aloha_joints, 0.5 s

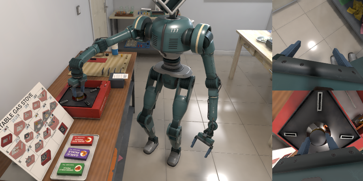R joints 70 36 -67 57 64 -93 -70, 590 -351 916, 0 -13 -99, -100 5 -1, 52. L joints -11 18 -1 35 -64 25 -121, 224 370 468, 51 -17 -84, -35 -94 -2, 110. Torso joints 431. Base. Camera 1318 547 1618, -71 -46 -53, -54 84 -1
[-0.197, 0.322, -0.020, 0.616, -1.123, 0.429, -2.120, 1.00, 1.227, 0.632, -1.166, 0.996, 1.114, -1.618, -1.223, 0.47, 0.431, 0.000, 0.000, 0.000]

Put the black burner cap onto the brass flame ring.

[-0.198, 0.323, -0.024, 0.619, -1.125, 0.426, -2.114, 1.00, 1.230, 0.600, -1.211, 0.994, 1.048, -1.632, -1.185, 0.39, 0.431, 0.000, 0.000, 0.000]
